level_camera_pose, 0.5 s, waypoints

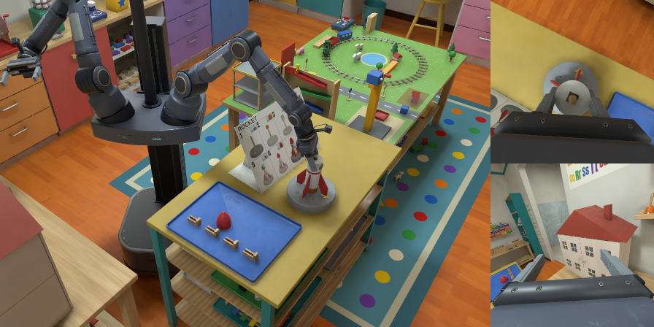R -859 898 1533, 13 7 -99, -99 10 -13, 110. L 275 1148 1344, 33 94 -10, -29 0 -96, 57. Base. Camera 1328, 0 65 76, 100 0 0
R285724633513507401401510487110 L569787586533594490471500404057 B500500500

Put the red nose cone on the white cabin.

L569787586533594490471500404073
